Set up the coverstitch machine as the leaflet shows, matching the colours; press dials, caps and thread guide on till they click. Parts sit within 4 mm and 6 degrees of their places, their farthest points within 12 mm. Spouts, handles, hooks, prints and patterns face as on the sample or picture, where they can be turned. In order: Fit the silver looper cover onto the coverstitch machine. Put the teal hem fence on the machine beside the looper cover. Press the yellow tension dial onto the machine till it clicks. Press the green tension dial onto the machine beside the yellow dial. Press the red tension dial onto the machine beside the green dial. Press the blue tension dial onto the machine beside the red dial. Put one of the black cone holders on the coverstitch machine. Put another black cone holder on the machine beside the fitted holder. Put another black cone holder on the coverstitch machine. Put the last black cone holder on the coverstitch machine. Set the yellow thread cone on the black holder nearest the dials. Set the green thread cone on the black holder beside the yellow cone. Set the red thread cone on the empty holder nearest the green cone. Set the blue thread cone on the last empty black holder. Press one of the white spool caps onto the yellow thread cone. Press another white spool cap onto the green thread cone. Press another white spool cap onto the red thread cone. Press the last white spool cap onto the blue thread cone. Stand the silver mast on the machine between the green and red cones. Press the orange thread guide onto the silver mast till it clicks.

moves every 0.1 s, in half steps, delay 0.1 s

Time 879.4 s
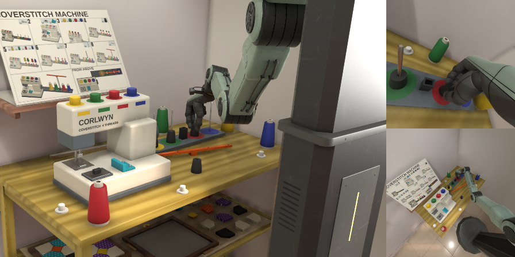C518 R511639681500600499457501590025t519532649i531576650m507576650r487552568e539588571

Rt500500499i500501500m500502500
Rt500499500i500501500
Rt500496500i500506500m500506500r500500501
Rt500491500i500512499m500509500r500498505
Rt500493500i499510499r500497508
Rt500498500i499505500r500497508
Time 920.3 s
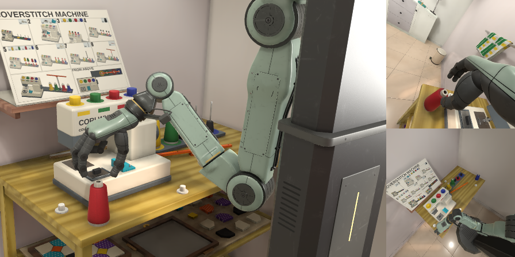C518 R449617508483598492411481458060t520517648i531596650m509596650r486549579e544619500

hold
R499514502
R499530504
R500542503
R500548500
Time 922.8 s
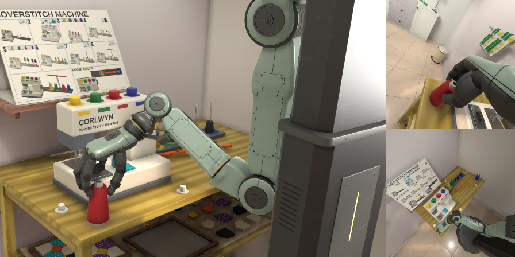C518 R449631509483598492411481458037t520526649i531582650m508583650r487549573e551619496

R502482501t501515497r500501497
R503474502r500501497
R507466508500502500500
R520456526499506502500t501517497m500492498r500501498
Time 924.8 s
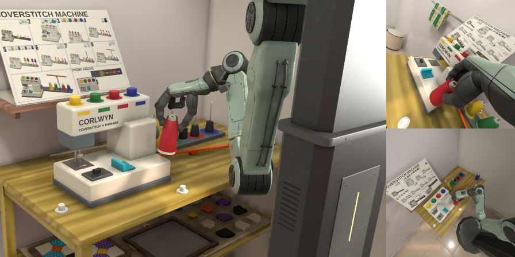C518 R492604576473596501405473516037t519526648i531581650m508582650r486551567e546618516

R525488605504532495500
R522486606502530497500
R521482607502530497500
R519480606502528497500
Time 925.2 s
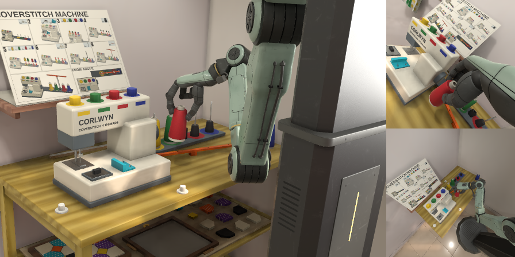C518 R498601602477597509412475540037t519526648i531581650m508582650r486551567e545614532

R519478606500528497500
R517478605500528497500
R517476605501528498500
R516476606501528498500
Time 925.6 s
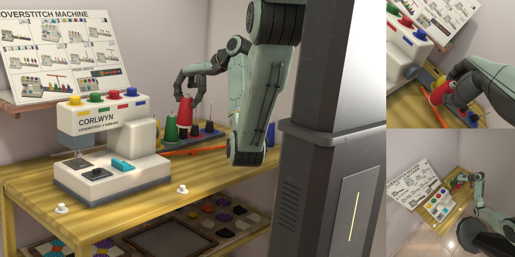C518 R502596626481597512421478557037t519526648i531581650m508582650r486551567e545607547

R516476606501528498500
R513476607501528498500
R513478607501528498500
R513482607502530497500
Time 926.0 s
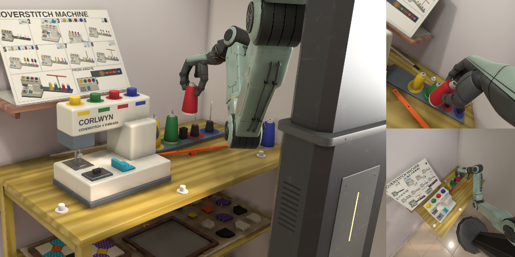C518 R506591649484598514434479572037t519526648i531581650m508582650r486551567e543598561

R512486608501530496500
R511492597501526498500
R509498583501522498500
R508500562501518498500
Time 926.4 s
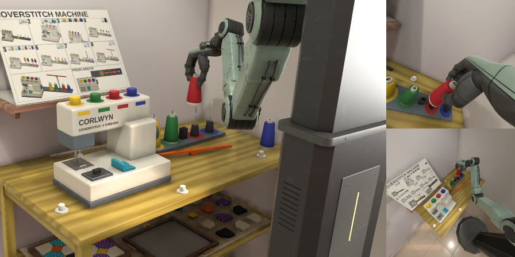C518 R509589671489598515450481585037t519526648i531581650m508582650r486551567e541588571

R504500544503512500500
R504502528503508500500
R502502517
R501502508501504498500
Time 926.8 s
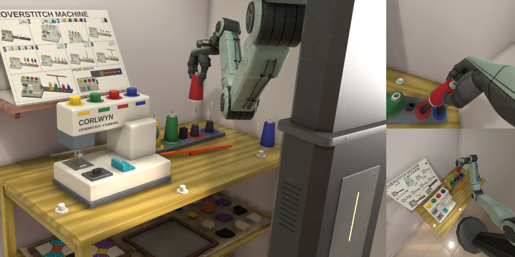C518 R510589680491598516457481588037t519526648i531581650m508582650r486551567e541585574

hold
R499500502
hold
hold
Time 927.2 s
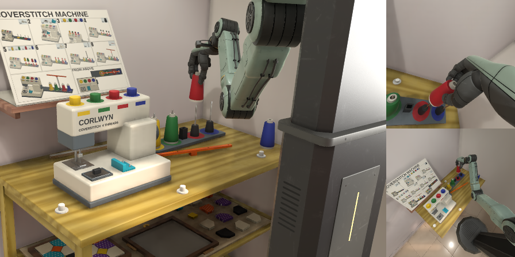C518 R511589681492598517458481589037t519526648i531581650m508582650r486551567e540585574

R500500500
R500506500
R502514501498500499500
R502518501
R499518502497500500500
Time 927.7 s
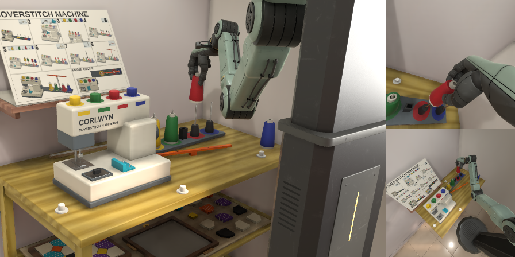C518 R511591681492598516458482589037t519526648i531581650m508582650r486551567e540585574

R500516500
R500516500
R500526500
R500534500
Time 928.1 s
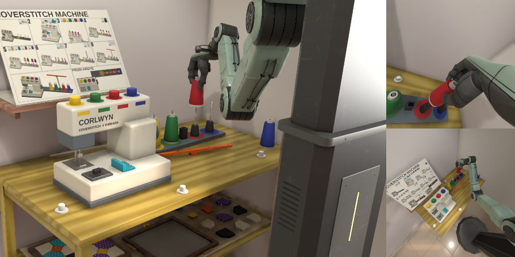C518 R511595681492599515458483589037t519526648i531581650m508582650r486551567e540586573

R500548500
R500562500
R500572497
R500572500
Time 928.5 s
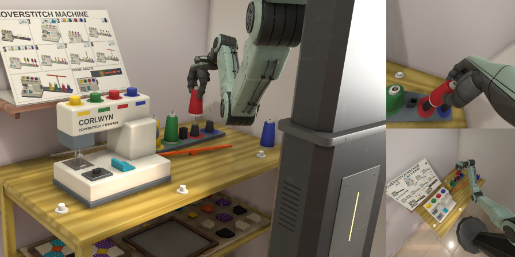C518 R511606681492599515458483589037t519526648i531581650m508582650r486551567e541589570

R500570500
R500564500
R501548498
R501530498
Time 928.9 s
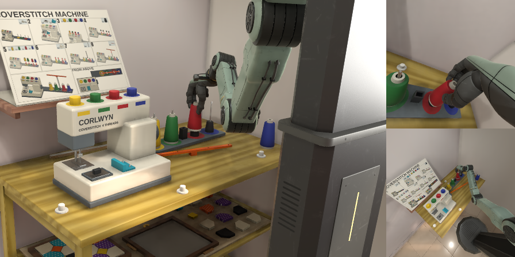C518 R511622681492599515458483589037t519526648i531581650m508582650r486551567e541593566

R500518500
R498510499
hold
R500502500
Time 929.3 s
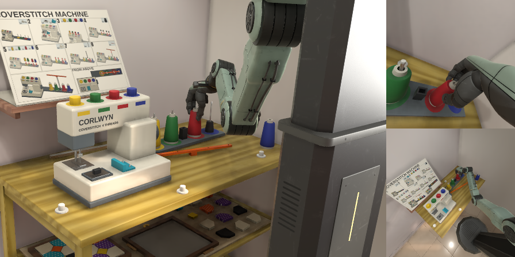C518 R511626681492599515458483589037t519526648i531581650m508582650r486551567e541594565

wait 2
Rt501514498i499494499m500494499
Rt500505500i500498500m500498500
Rt500499500i500501500m500501500
hold
Rt500499500i500501500
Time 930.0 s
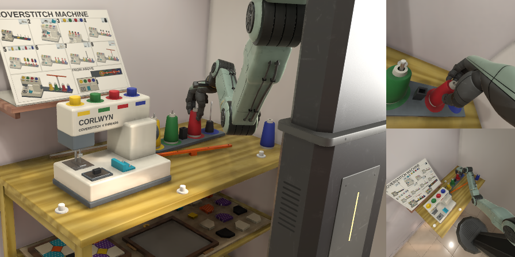C518 R511626681492599515458483589040t519525649i531583650m508584650r486551567e541594565

Rt500499500m500501500
Rt500497500i500503500m500503500
Rt500493500i500509500m500509500r500499503
Rt500493500i500511500m500510500r500498507
Rt500497500i500507500m500506500r500497508
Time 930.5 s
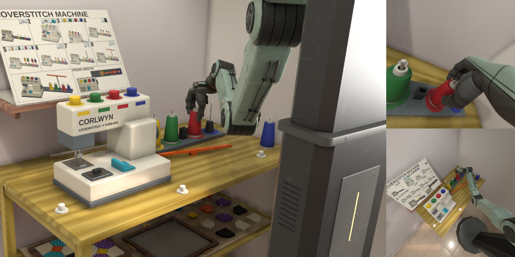C518 R511627681492599515458483589051t519520649i531589650m508590650r487551569e541595565

Rr500498508
hold
Rr500500503
hold
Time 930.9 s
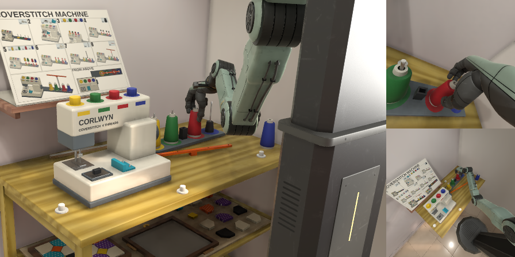C518 R511627681492599515458483589057t519518649i531594650m508594650r487548579e541595565

Rr500500501
hold
R500498500
R500490500
R500476500
R501456498
R501440498
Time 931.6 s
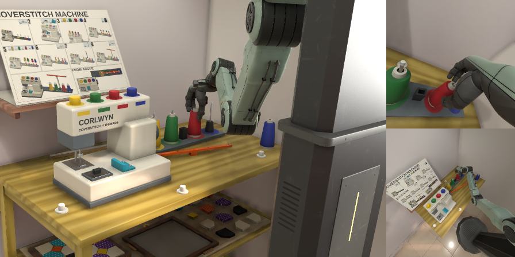C518 R511624682492599515458483589057t519518649i531594650m508594650r487548579e541594565

R503434500
R508442499t500499500i500502500m500502500
R531466496500504500500
R559490493500508500500
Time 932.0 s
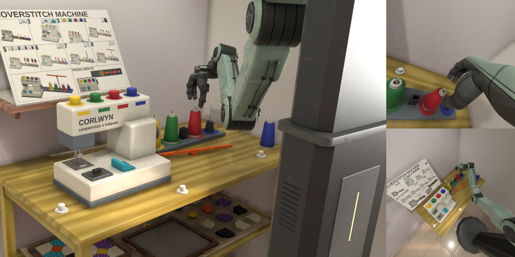C518 R512611681492598515458483589057t519518649i531594650m508594650r487548579e541591568

R581506490500510500500t500499500
R593512488500512500500
R595512488500514500500
R595512488500514500500
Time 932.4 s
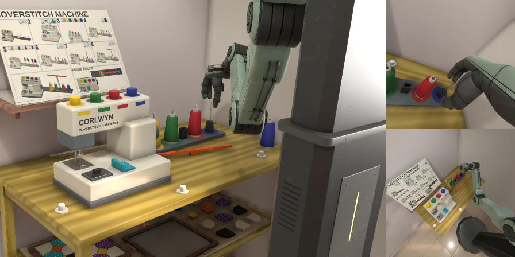C518 R528611679493598516465482592060t519517649i531596650m508596650r487548579e548594565

R597512489500512500500
R595512488501512498500
R595512488501514498500
R598512488500514500500
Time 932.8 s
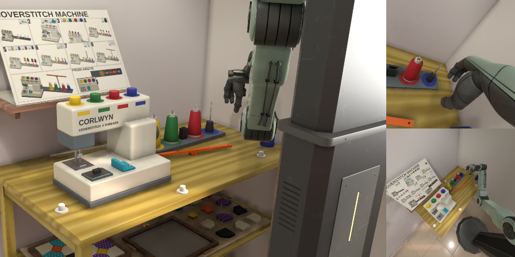C518 R550613677494598518474482595060t519517649i531596650m508596650r487548579e556597561

R597512486500514500500
R594512487501514498500
R581510490501512498500
R565508492500508500500
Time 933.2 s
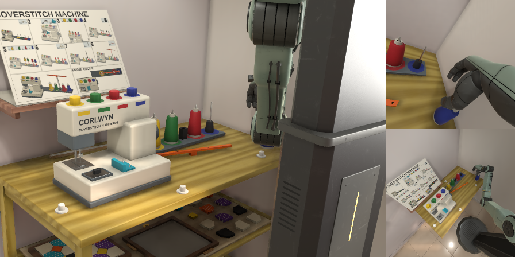C518 R572616674496598519485481597060t519517649i531596650m508596650r487548579e563599558

R548506494498506499500
R532504497500506497500
R520502498
R510502497
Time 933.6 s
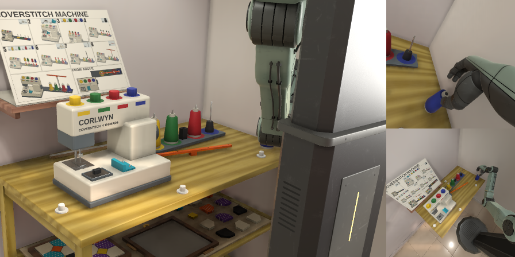C518 R583618672498598519490481598060t519517649i531596650m508596650r487548579e567599557

R506500499
R503500500
hold
hold
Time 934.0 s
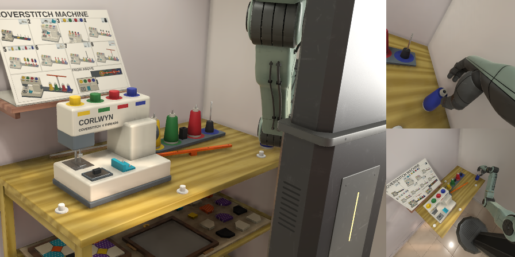C518 R585618672498598519490481598060t519517649i531596650m508596650r487548579e568599556

R500514500
R501530498
R501542498
R500546500
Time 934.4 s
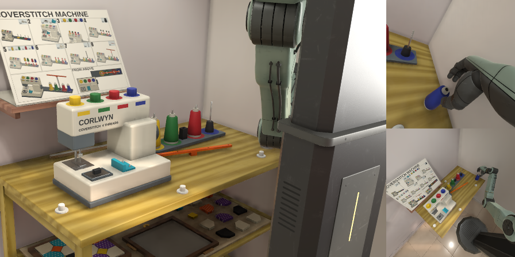C518 R585622672498598519490481598060t519517649i531596650m508596650r487548579e568600556

R500542500500502500500
R500530500t500502500i500498500m500498500
R500518500t500505500i500495500m500495500
R498510499m500495500
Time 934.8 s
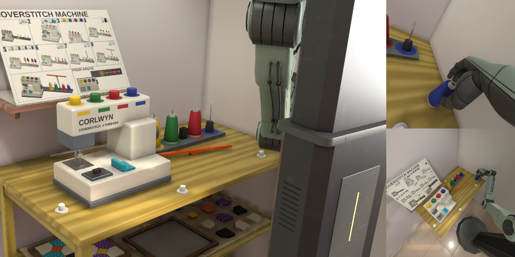C518 R585630672498598519491481598058t519518649i531595650m508595650r487548579e567601553

Rt500505500i500495500m500495500
R500500500t500504500i500495500m500495500
Rt500504500i500495500m500495500
Rt500504500i500495500m500495500
